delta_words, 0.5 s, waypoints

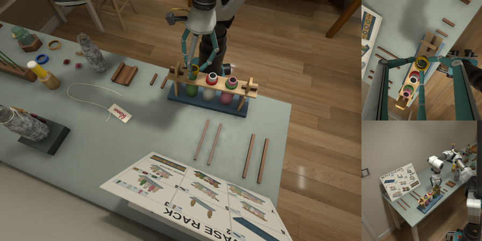R 31 495 416, -9 99 -15, 36 17 92, 39, tips 0 -26 199, 22 13 199, -22 13 199. Base. Camera 656, -2 91 41, 100 2 0

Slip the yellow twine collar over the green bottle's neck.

R down 16 near 2 tipaway 7 tipright 3 close 4t500502500i498499500m502499499 B500500500
